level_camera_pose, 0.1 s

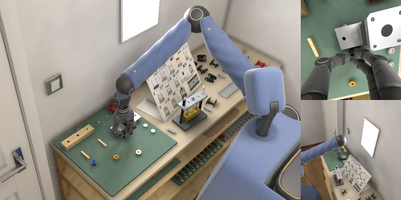R -54 1438 1282, 3 100 4, 86 -5 50, 4, tips 0 -14 176, 15 16 179, -15 8 176. Base. Camera 2334, 4 68 73, 100 -6 0
R487859571503600504586495550004t500500500i500500500m500500500 B500500500

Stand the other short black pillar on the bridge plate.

R487859570503600505586495550000t500504499i500494497
